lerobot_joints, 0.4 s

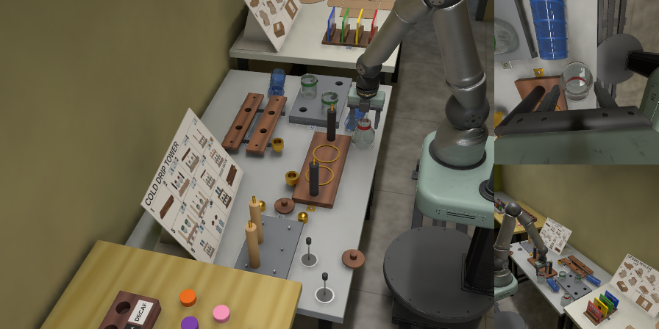R joints -20 13 -38 143 18 28 57, 332 -83 87, 0 0 -100, -100 0 0, 67. Torso joints 418. Camera 178 1348 1217, 28 -69 -67, -95 -30 -8
{"j1.pos": -19.7, "j2.pos": 13.2, "j3.pos": -38.0, "j4.pos": 142.7, "j5.pos": 17.9, "j6.pos": 27.7, "j7.pos": 56.5, "grip.pos": 61, "t1.pos": 418.4}

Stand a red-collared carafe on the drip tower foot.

{"j1.pos": -19.6, "j2.pos": 13.2, "j3.pos": -38.0, "j4.pos": 142.7, "j5.pos": 17.8, "j6.pos": 27.7, "j7.pos": 56.3, "grip.pos": 30, "t1.pos": 418.4}
